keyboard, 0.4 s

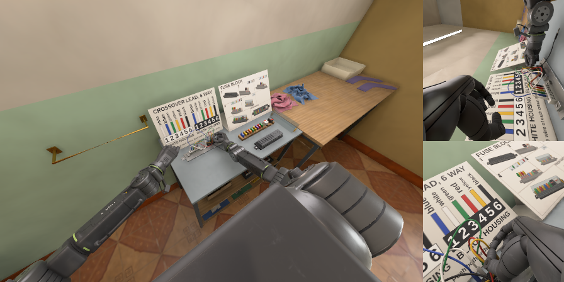R 9 642 569, -91 27 32, 33 -1 94, 0, tips 16 33 90, 16 44 91, 6 37 57, -8 35 51, -18 34 46. L -177 527 374, -16 63 76, -66 50 -56, 6, tips 15 -26 90, 15 -53 92, 5 -37 62, -8 -34 56, -18 -33 49. Base. Head -34 50. Camera 700, 0 77 64, 100 0 0

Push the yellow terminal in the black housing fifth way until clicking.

R> r3 w1 middle 0 0 1
